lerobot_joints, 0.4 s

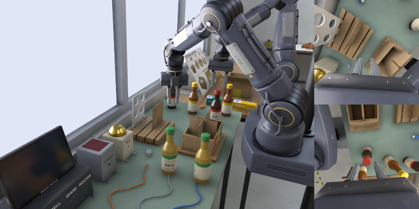R joints -4 8 12 124 -25 58 -58, 329 -176 200, 0 0 -100, 100 0 0, 44. L joints -10 39 19 92 -34 64 -18, 473 61 175, -1 0 -100, -89 -46 0, 22. Torso joints 525. Base. Camera 134 1017 555, 37 -85 -37, -92 -40 2
{"right_j1.pos": -4.2, "right_j2.pos": 7.5, "right_j3.pos": 12.4, "right_j4.pos": 123.8, "right_j5.pos": -24.9, "right_j6.pos": 57.5, "right_j7.pos": -58.2, "right_grip.pos": 40, "left_j1.pos": -9.7, "left_j2.pos": 39.2, "left_j3.pos": 19.0, "left_j4.pos": 92.0, "left_j5.pos": -33.5, "left_j6.pos": 64.5, "left_j7.pos": -18.2, "left_grip.pos": 20, "t1.pos": 524.9, "forward.pos": 0.0, "left.pos": 0.0, "turn_left.pos": 0.0}

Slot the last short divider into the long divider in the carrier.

{"right_j1.pos": -4.2, "right_j2.pos": 7.5, "right_j3.pos": 12.4, "right_j4.pos": 123.8, "right_j5.pos": -24.9, "right_j6.pos": 57.6, "right_j7.pos": -58.2, "right_grip.pos": 40, "left_j1.pos": -7.7, "left_j2.pos": 49.6, "left_j3.pos": 23.1, "left_j4.pos": 74.7, "left_j5.pos": -37.7, "left_j6.pos": 71.7, "left_j7.pos": -46.8, "left_grip.pos": 20, "t1.pos": 524.9, "forward.pos": 0.0, "left.pos": 0.0, "turn_left.pos": 0.0}
